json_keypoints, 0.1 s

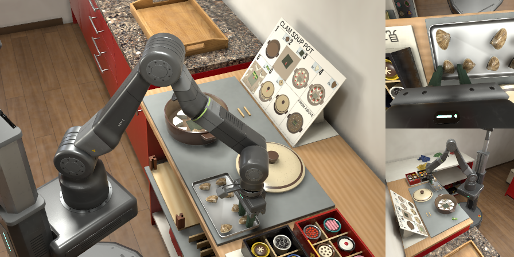R 334 -430 33, 0 0 -100, 35 94 0, 36. Base. Camera -408 -944 1179, 52 53 -67, 72 -69 2
{"arm": {"points": [334.3, -430.6, 153.4, 324.6, -456.6, 33.4, 343.9, -404.2, 33.5]}, "base": [0.0, 0.0, 0.000]}

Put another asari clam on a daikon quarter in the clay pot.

{"arm": {"points": [334.2, -430.3, 153.8, 326.4, -451.7, 33.8, 342.3, -408.7, 33.8]}, "base": [-0.1, 0.0, 0.000]}
